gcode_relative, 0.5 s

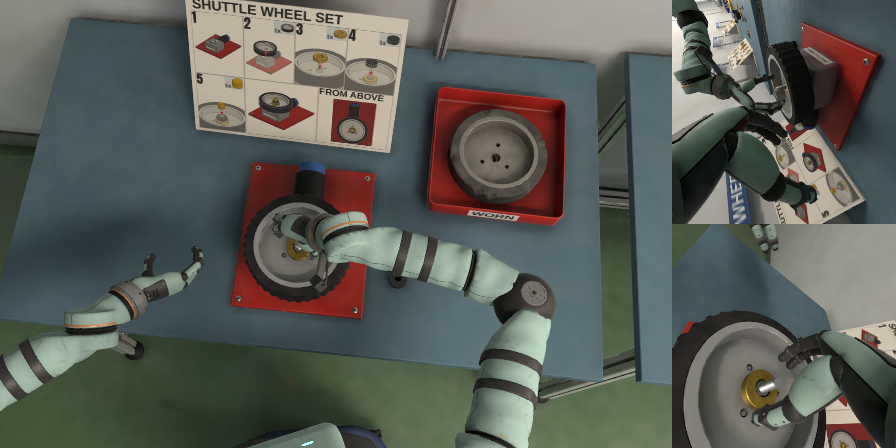R 521 -14 136, 1 0 -100, 64 77 1, 60, tips 12 3 105, 20 76 106, 5 76 105. L 493 200 182, 82 0 -57, 0 100 -1, 64, tips 13 -1 104, 17 -78 105, 4 -77 105. Base. Camera 142 -63 1324, 33 -2 -95, -7 -100 0

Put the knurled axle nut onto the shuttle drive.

T1 G91 G1 X-17.0 Y-77.3 Z23.0 A0.0 B0.2 C13.8 S55.4
T1 M100 (thumb) 0.0 4.7 0.0
T1 M100 (index) 0.0 -1.2 0.0
T1 M100 (middle) 0.0 -1.4 0.0
T2 G91 G1 X-0.1 Y-0.4 Z0.1 A0.0 B0.0 C0.0 S63.8
